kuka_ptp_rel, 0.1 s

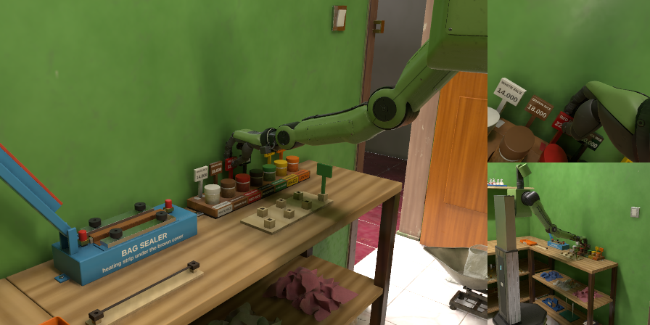R joints 31 -2 42 -3 1, 726 -131 905, 55 4 -84, 84 -1 55, 5, tips 15 37 123, 24 56 125, 6 57 125, -10 43 56. Torso joints 854. Base. Camera -174 827 1320, 63 -71 -30, -74 -67 1

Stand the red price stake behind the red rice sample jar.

PTP_REL {A1 -0.02, A2 0.01, A3 -0.08, A4 0.10, A5 0.01}
GRIP(2.6)
SET_thumb({thumb_x -0.5, thumb_y -3.0, thumb_z 0.5})
SET_index({index_x 0.5, index_y 3.6, index_z 1.0})
SET_middle({middle_x 0.1, middle_y 3.0, middle_z 1.1})
